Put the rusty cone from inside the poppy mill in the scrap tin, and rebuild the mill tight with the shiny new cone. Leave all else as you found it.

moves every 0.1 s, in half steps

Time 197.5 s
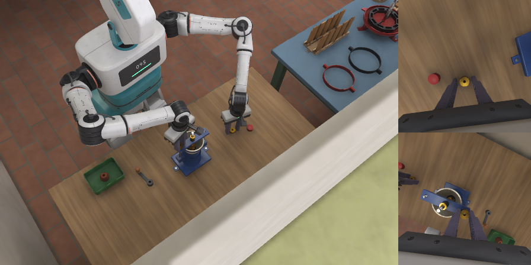C560 R494840424500600500431500428026e426758395 L556888471500600500408500461044e557783536

R501504499500616500500
R501504499500618500500
R501504499500618500500e503472517
R501504499500616500500
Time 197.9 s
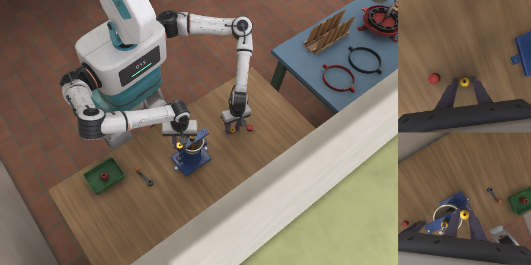C560 R494840424500600500400500508026e426752398 L556888471500600500408500461044e557783536

R501504499500608500513
R501504499500568500500
R501504499500524500500
hold
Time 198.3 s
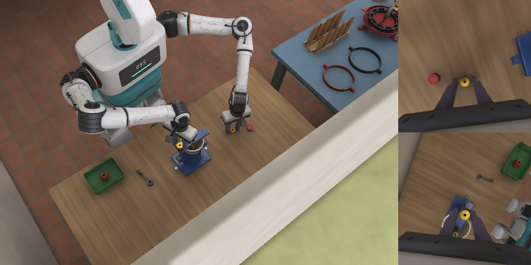C560 R494840423500600500417500556039e426749400 L556888471500600500408500461044e557783536

R500500500500492500500
R500500500500452500500
R500500500500408500500
R500500500500386500500
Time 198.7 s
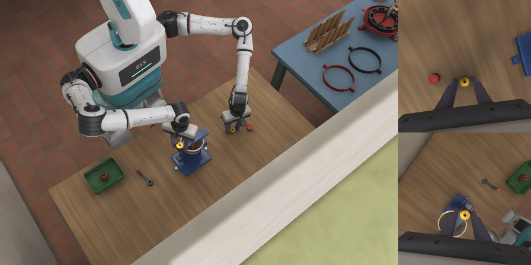C560 R494840423500600500403500523039e426752399 L556888471500600500408500461044e557783536

R500500500500382500500
R500500500500382500500e497520489
R500500500500384500500
R500500500500384500500
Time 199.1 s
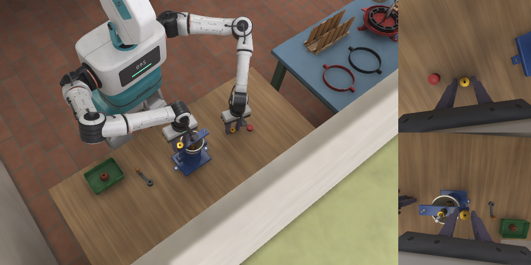C560 R494840423500600500421500438039e426757396 L556888471500600500408500461044e557783536

R500500500501382499500
R500500500501382499500
R500500500500384500500e499514493
R500500500500384500500
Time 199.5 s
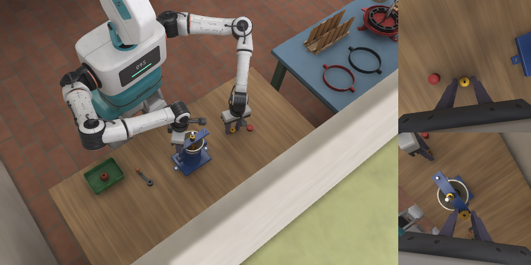C560 R494840423500600500499500400039e426762393 L556888471500600500408500461044e557783536

R500502500500382500500
R500502500500382500500
R500500500500382500500
R500500500500384500500e499512496
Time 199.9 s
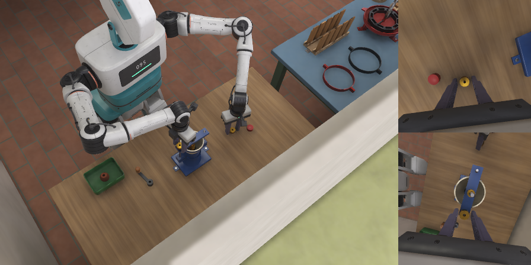C560 R494840423500600500578500437039e426767392 L556888471500600500408500461044e557783536

R500500500500384500500
R500500500500382500500
R500500500500382500500
R500500500500384500500e500510497
